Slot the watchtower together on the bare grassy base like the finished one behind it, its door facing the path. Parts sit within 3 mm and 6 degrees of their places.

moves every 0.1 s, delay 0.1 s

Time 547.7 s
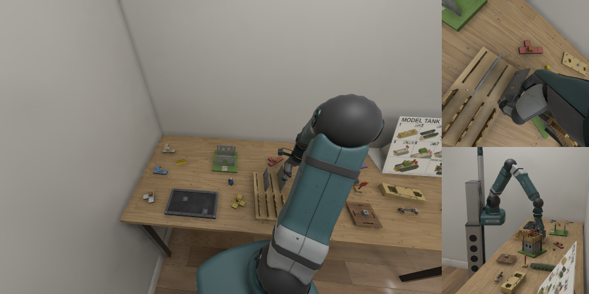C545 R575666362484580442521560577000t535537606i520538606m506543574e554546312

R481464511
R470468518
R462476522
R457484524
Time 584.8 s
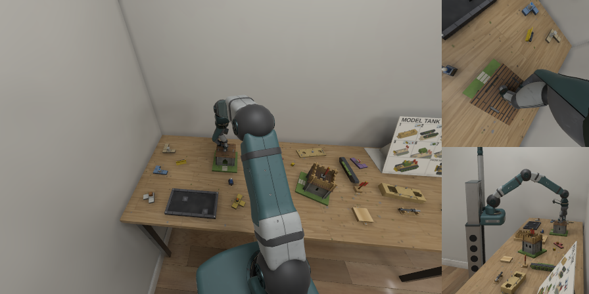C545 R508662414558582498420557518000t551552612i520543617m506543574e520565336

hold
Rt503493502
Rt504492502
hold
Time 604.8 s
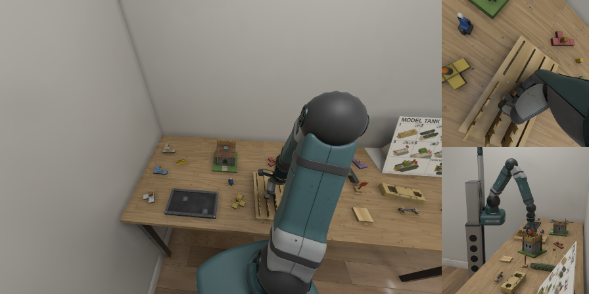C545 R555682347484580442521560577000t536536605i520534605m506543573e548545313

Rt496501500
Rt496501500
R499500499i500501501
R500496499
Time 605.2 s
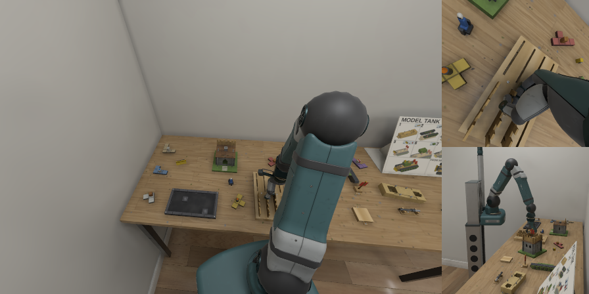C545 R555682347484580442521560577000t535536606i520534605m506543573e548545313

R500490500
R500480500
R498472502500499500500
R491468508500493500500
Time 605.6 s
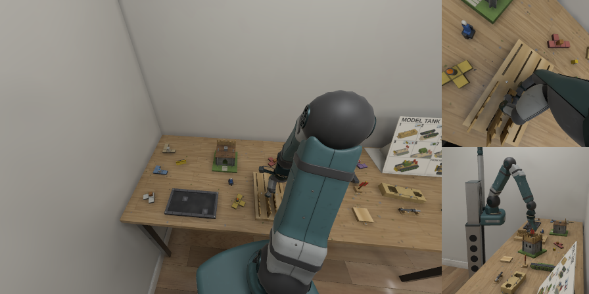C545 R555675347484580442521560577000t535536606i520535606m506543574e547543309

R482467518500486500500
R472475527500479500500
R465485533500475500500
R462489535500472500500
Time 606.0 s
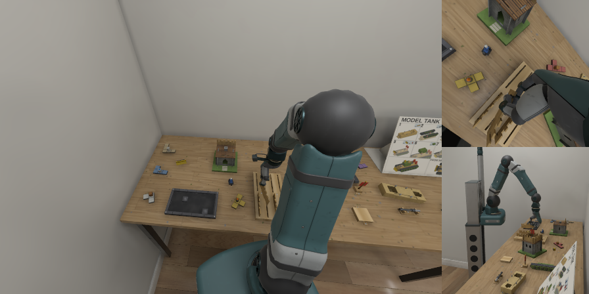C545 R546663356499580440502560580000t535536606i520535606m506543574e541540303

R462490535500472500500
R462490535500472500500
R462490535501472500500
R463490535501472500500
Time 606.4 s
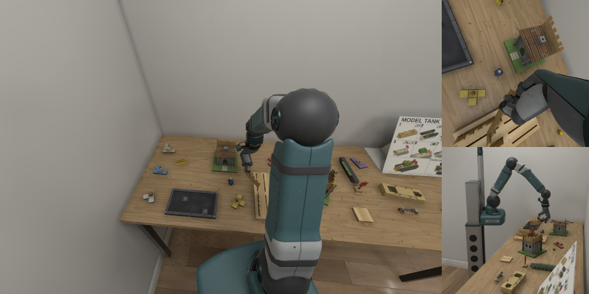C545 R530658371524580445468560573000t535536606i520535606m506543574e534543310

R463489534501472500500
R463489534501472500500
R463490534500472500500
R464490533500472500500
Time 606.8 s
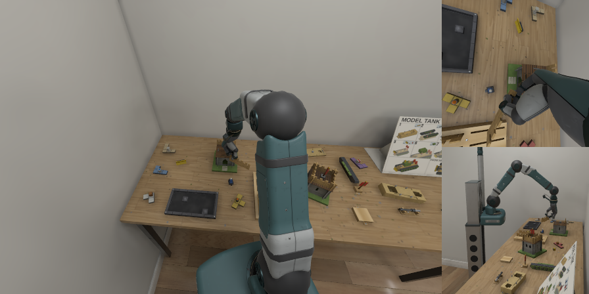C545 R515653387545581461440559554000t535536606i520535606m506543574e526548318

R465492533501473500500
R469501528501476500500
R475511522501481500500
R486517513501489500500
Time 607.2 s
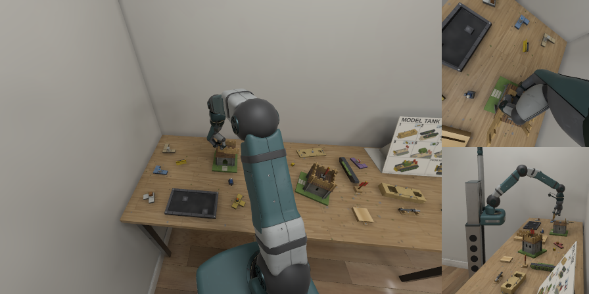C545 R501652401557580482424559527000t535536606i520535606m506543574e518557327

R497517504
R501510500
hold
hold
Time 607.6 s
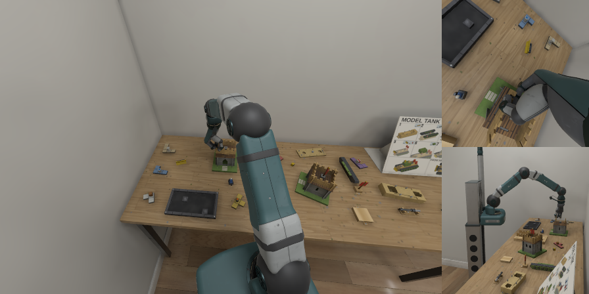C545 R499658404557581486423559523000t535536606i520535606m506543574e516561331

hold
hold
R500504500500501500500
R500507499500503500500
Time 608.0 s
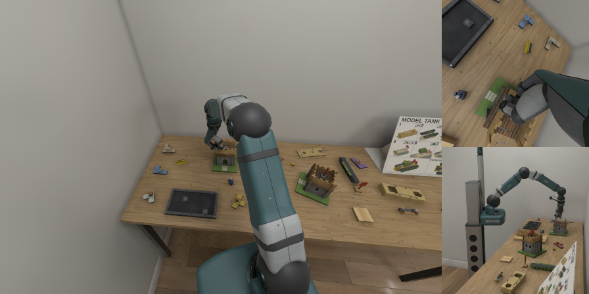C545 R499658404557581486423559523000t535536606i520535606m506543574e516561331

hold
hold
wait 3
R501501501
R501503502
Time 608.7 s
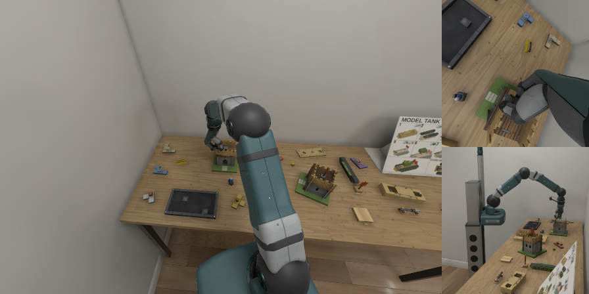C545 R499660403557581484423559525000t535536606i520535606m506543574e516562332

R500505501
R499505499
R499503499500499500500
hold
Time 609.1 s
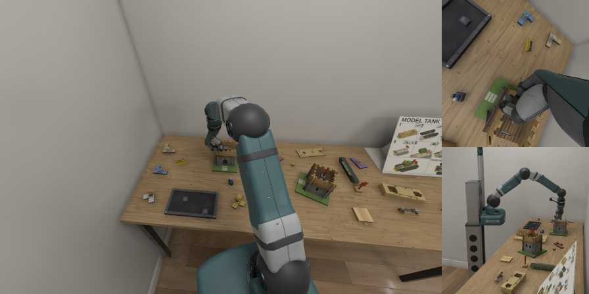C545 R499661404557581484423559525000t535536606i520535605m506543574e516563332

R500501501
hold
hold
hold
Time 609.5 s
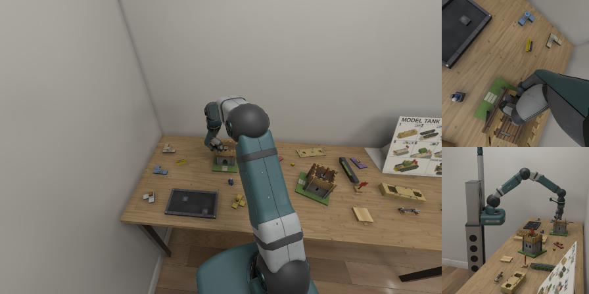C545 R498662404557581485423559524000t535536606i520534605m506543574e515563333

Rt504501499
hold
Rt504501499
Rt504500499
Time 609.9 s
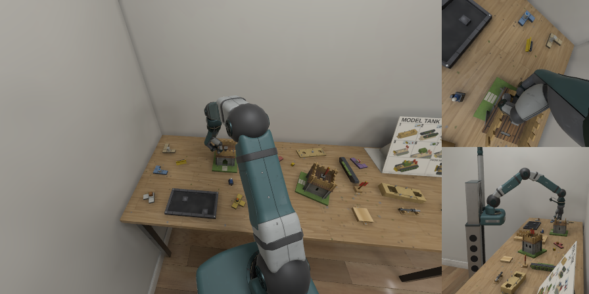C545 R498662404557581485423559524000t538536605i520535605m506543574e515563332

Rt504500498
Rt504500498
Rt504500498
Rt505500499
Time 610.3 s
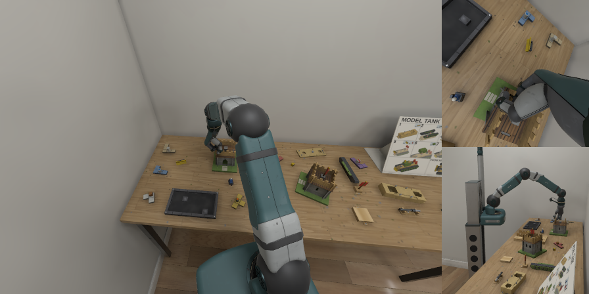C545 R498662404557581485423559524000t543537603i520535606m506543574e515563332

Rt505501499
hold
hold
R500493501
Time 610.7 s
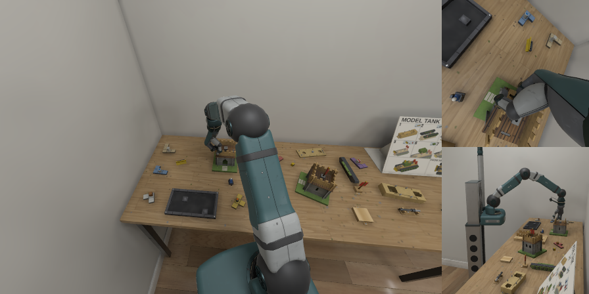C545 R498662404557581485423559524000t548537602i520535606m506543574e515563332

R501486502
R503475499500502500500
R506469494500504500500
R517478482500511500500
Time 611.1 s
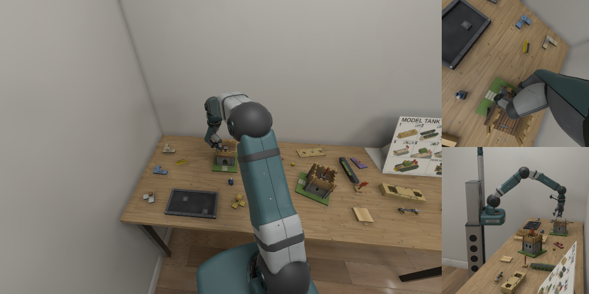C545 R499654403557581484423559526000t549537602i520535606m506543574e516561330

R529493470499519500500
R535501464499523500500
R536505463499524500500
R535508463499524500500
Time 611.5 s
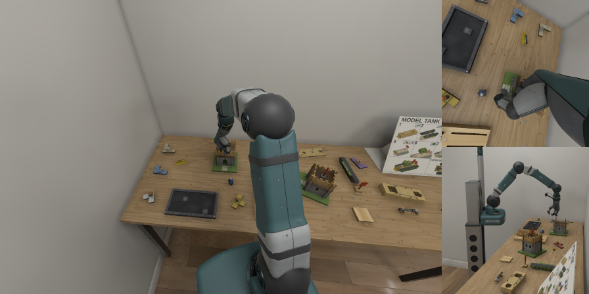C545 R511651390549581468434559546000t549538602i520535606m506543574e523551321

R536511463499523500500
R536512463499523500500
R536512463499523500500
R536512463500523500500
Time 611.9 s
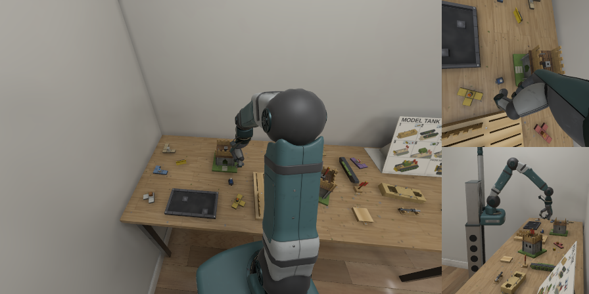C545 R527656373534581452454559566000t549538602i520535606m506543574e530544311

R535512462500523500500
R536511462499523500500
R536511462499523500500
R536512462499523500500
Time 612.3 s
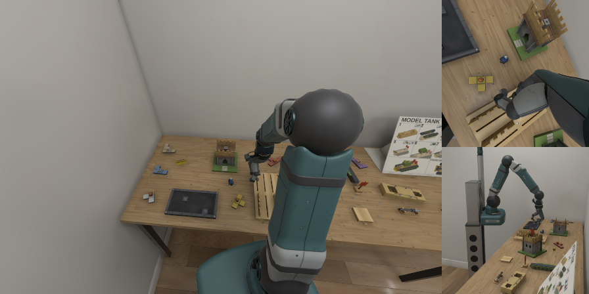C545 R542661355515580442480559578000t549538602i520535606m506543574e537539303

R536512462499523500500
R537512462500523500500
R535513463500522500500
R528518470499517500500
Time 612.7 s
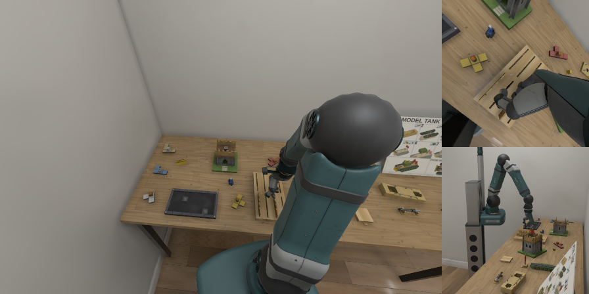C545 R557666338493580441509560580000t549538602i520535606m506543574e543537296

R520524479499512500500
R511527490500506500500
R503525497
R498520501
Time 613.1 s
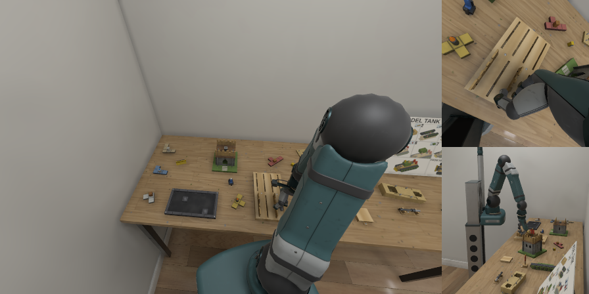C545 R564677330484580442521560577000t549538602i520535606m506543574e550539299

R496514501
R497507501
hold
hold
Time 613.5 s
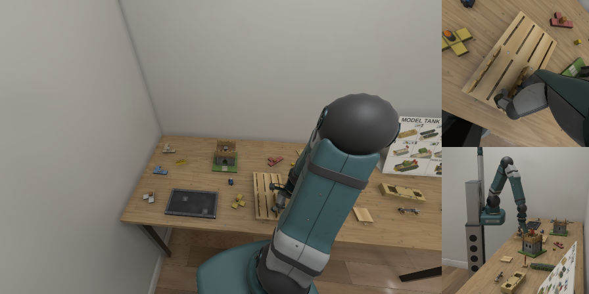C545 R563682331484580442521560577000t549538602i520535606m506543573e552542305

hold
hold
Rt497499501
Rt495499501
hold
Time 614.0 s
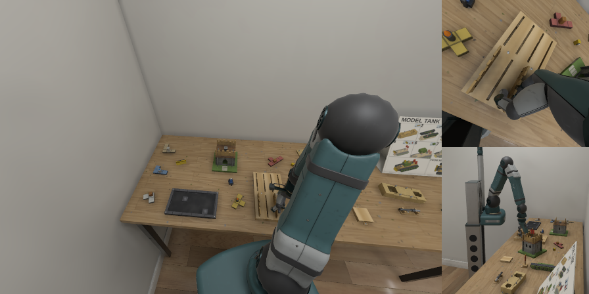C545 R563682331484580443521560577000t547537603i520535606m506543573e552542305

Rt496500501
Rt496500501
Rt496500501
Rt496500501
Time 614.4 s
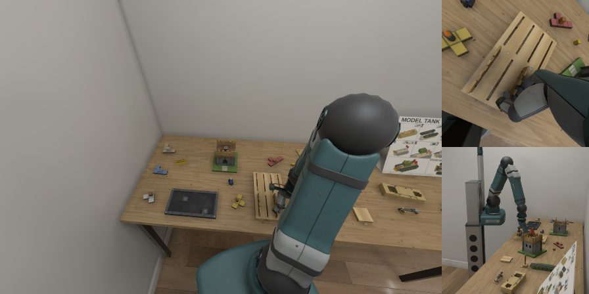C545 R563682331484580443521560577000t541537604i520535606m506543573e552542305

Rt496500501
Rt496500501
Rt496500501
Rt496500501
